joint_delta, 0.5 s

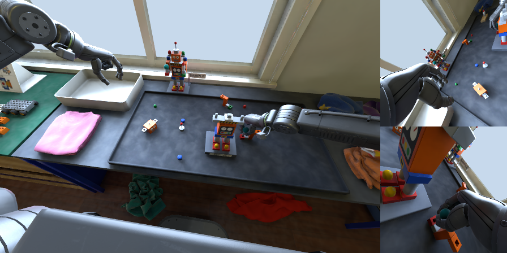R joints 96 54 -120 110 61 -31 37, 516 -173 55, 0 2 -100, 81 58 1, 9, tips 12 27 104, 20 47 106, 6 49 105, -9 36 47, -18 35 43. L joints 116 76 -100 107 100 -66 1, 499 320 281, 0 0 -100, -87 50 0, 30, tips 13 -18 104, 20 -60 105, 5 -61 105, -9 -34 55, -18 -33 49. Torso joints 610. Base. Camera 128 11 553, 61 9 -79, 14 -99 0

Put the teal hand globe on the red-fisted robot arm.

R474496504489472514514491t502511497i498491497m500496498r500499500l501499501 L500500500500500500500501t500500500i500500500m500500501l499500500 B500500500
